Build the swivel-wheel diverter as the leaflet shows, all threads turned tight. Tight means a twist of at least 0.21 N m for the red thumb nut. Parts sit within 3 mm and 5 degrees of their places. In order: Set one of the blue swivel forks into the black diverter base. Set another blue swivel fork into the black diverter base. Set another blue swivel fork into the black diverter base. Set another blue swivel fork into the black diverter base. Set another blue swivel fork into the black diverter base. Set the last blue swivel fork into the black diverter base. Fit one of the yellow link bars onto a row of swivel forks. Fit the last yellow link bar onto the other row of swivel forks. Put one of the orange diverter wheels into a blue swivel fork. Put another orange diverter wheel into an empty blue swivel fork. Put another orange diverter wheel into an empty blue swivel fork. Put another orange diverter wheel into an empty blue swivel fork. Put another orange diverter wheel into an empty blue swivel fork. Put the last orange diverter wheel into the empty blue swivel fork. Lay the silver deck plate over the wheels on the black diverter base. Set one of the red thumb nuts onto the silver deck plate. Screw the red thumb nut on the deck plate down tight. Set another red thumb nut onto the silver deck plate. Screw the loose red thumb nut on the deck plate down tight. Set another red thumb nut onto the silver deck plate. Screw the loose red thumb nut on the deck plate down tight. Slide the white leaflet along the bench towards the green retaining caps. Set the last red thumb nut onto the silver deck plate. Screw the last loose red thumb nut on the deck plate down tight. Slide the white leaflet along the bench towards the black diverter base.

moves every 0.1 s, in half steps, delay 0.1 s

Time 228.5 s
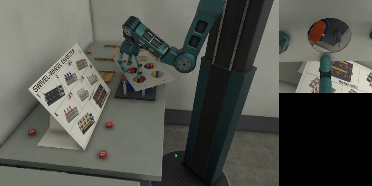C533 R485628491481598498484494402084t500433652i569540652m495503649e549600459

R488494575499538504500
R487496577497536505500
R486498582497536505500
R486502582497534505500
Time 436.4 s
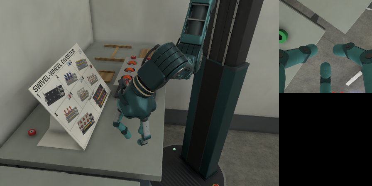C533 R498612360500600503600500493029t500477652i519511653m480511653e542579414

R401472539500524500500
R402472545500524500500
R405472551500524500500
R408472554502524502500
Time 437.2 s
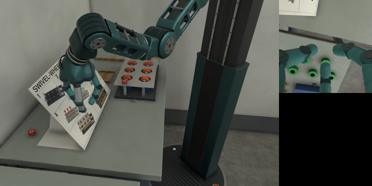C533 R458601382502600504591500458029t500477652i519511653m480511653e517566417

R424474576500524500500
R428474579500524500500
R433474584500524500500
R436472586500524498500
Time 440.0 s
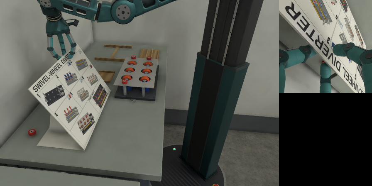C533 R423598461512598486533483407029t500477652i519511653m480511653e486551460

hold
hold
hold
Ri494497499
Ri492495497
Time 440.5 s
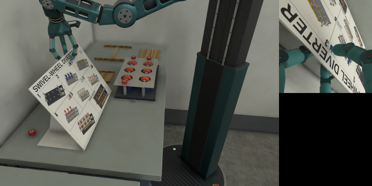C533 R424599461512598486533483407029t500476652i519511653m480511653e487554460

Ri492495497
Ri492495497
Ri493496497
Ri493496497
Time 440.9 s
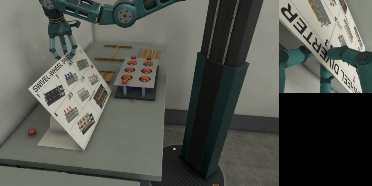C533 R424599461512598486533483407021t500476652i509505649m480511653e487554460

Ri493496497
Ri493496497
Ri493496497
Rt500501500i494497497
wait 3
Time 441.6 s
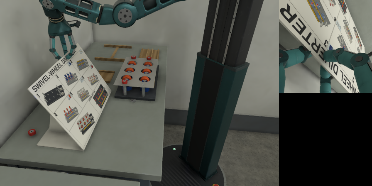C533 R424599461512598486533483407018t500476653i505503648m480512653e487554460

hold
R498502500
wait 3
R501500494500496500500
R502498486500490500500
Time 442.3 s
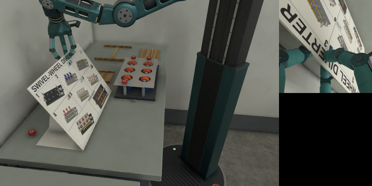C533 R424599461512598486533483407018t500476653i505503648m480512653e487553460

R503498473500482500500
R506498464500476500500
R508498464500476500500
R507498470500480500500
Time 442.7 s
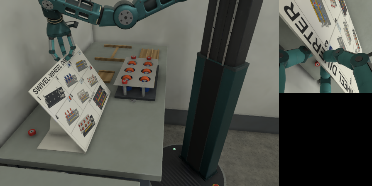C533 R425599456514598487543483412018t500477653i504502648m479512653e488555458

R507498481500486500500
R504498487498490500500m502499499
R503500493498494500500
hold
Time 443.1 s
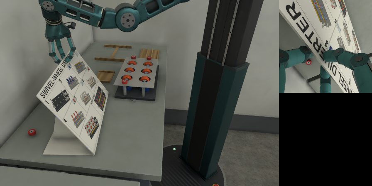C533 R426599452515598489553482417018t500477653i504502648m479512653e489557455

hold
hold
hold
hold
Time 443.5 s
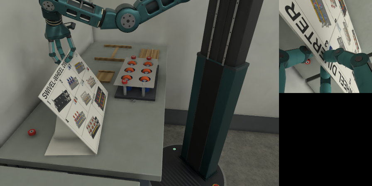C533 R426599451515598489554482418018t500477653i504502648m479512653e489557455

R500498502
hold
R502498500
hold
hold
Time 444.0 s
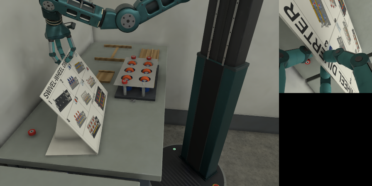C533 R426599451515598489554482418018t500477653i504502648m479512653e489557455

R503500493500492500500
R506500485500486500500
R512500474500476500500
R515498467500470500500
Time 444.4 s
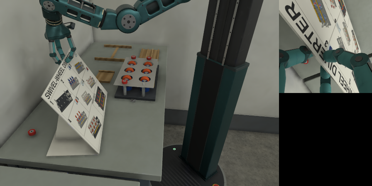C533 R427599450516598489558482420018t500477653i504502648m479512653e490558454

R520500462500464500500
R523498459500462502500
R529500456500462500500
R531498454498462500500
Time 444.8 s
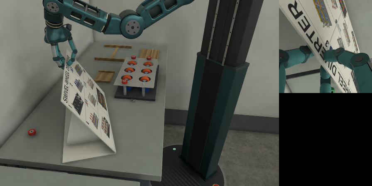C533 R431599443518598494575483436018t500477653i505503648m479512653e494562451

R532500450498462500500
R533500446498462500500
R533498442500462500500
R530498438500462500500
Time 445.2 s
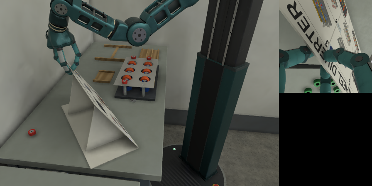C533 R437599432518598499590483459018t500477653i505503648m479512653e499568446

R526500437500464498500
R524500437498466498500
R522498437498468500500
R521498435498468500500
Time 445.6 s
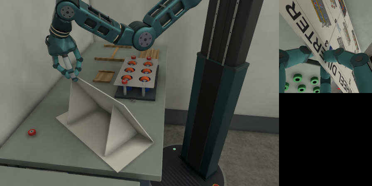C533 R443599419519598504597482484018t500477653i504502648m479512653e502569440

R521500433500470500500
R519500434498470500500
R517498434498470500500
R513498433498472500500
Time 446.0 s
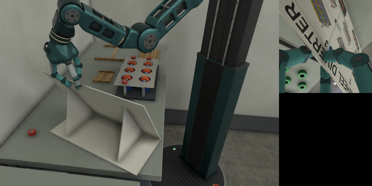C533 R447599405517598508598483506018t500477653i504502648m479512653e505568433

R513498433500474500500
R513500433500474500500
R511498435498474500500
R510498439498476500500
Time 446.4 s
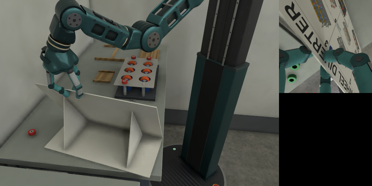C533 R450599391515598511595482525018t500477653i504502648m479512653e507564426

R508500452498482500500
R507504468500488500500
hold
R501502496498498498500
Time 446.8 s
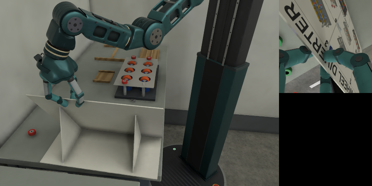C533 R452599381513598513591483538018t500477653i504502648m479512653e508560421

hold
hold
Rt500499500i506503501m501499499
Ri504503500m502499499
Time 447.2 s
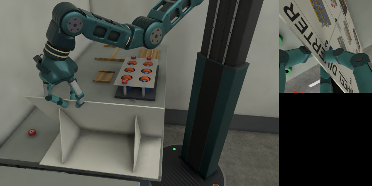C533 R452599380514598512590483539018t500477653i504502648m479512653e507560421

Ri504503500
R500500502502500502500i504503500m502499499
R500500502i505503501
R500500502500500500500i506503501m502499500
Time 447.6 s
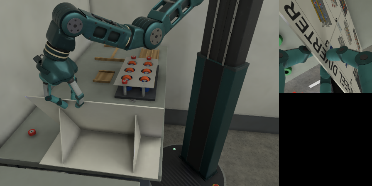C533 R452599380513598513591483539022t500476653i510506648m480512652e508560421

Ri507504502
Ri507504501m500500501
R500500500i506503501m499501501
Rm498501501
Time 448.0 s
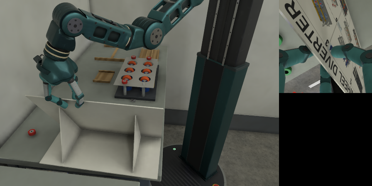C533 R452600381514598513591483539028t500476653i518510650m481511653e508560421

hold
Ri501500501
Ri500500502m500500499
Ri500500502
hold
R498500498
hold
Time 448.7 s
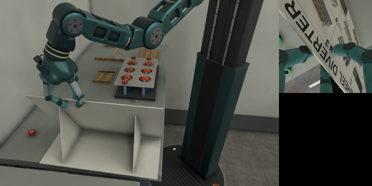C533 R452600380514598513591483539031t500476653i520512652m480512652e508560421

hold
hold
R500490490
R498480478
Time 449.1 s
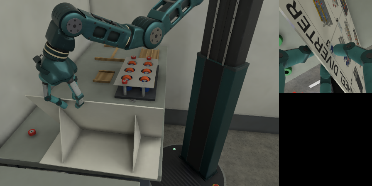C533 R451599380514598513591482539030t500476653i520512652m480512652e507560421

R498466476
R502458486
R516454509498502502500
R534458533499506504500
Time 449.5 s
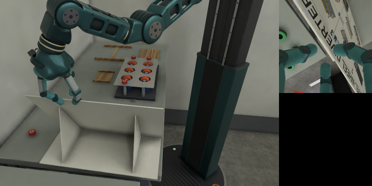C533 R452592376513598513591483539030t500476653i520512652m480512652e506554418

R554476556497510505500
R566498568495514505500
R569524573495514507500
R567540572497514507500
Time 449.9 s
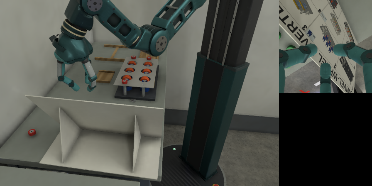C533 R463588388509599508594489532030t500476653i520512652m480512652e512567423

R564552566497512505500
R564558564497512505500
R562560565497512505500
R561558563497512505500
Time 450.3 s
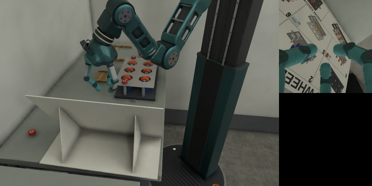C533 R476599401505600504597494524030t500476653i520512652m480512652e524584434

R557556561497512505500
R555552558497512505500
R542542546497510505500
R530530531
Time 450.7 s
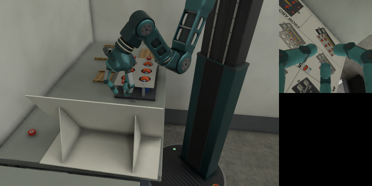C533 R488611414501600501599499515030t500476653i520512652m480512652e539596447

R515516516500502502500
hold
R500500498
R500500498
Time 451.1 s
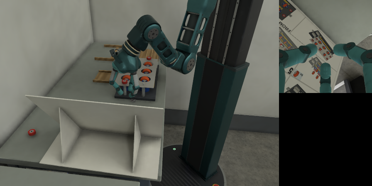C533 R491613417499600500599501513030t500476653i520512652m480512652e546599453

B501500499
B509500493
B523500481
B539499468
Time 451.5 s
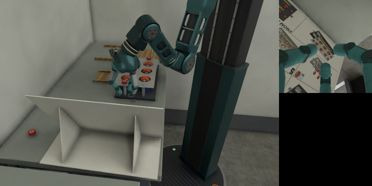C533 R489613417499600500599501512030t500476653i520512652m480512652e544599452

B550498458
R487506494 B556498454
R492504499 B555498456
B547498462
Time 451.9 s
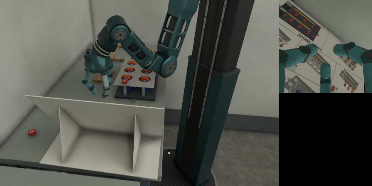C533 R463614416500600500600500500030t500476653i520512652m480512652e525599446

B535499471
B518499486
R510496500 B506500492
B503500484
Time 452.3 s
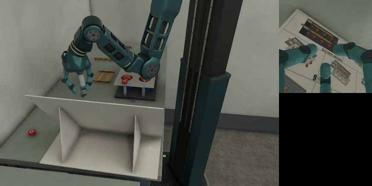C533 R447614418500600500600500493030t500476653i520512652m480512652e509599442

R506496501 B506499467
R496500503 B511499451
B514499440
B516499433
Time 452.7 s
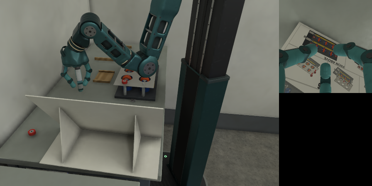C533 R442613428499600500598501483030t500476653i520512652m479512652e506599445

B516499430
B516499431
B515499437
B512499447
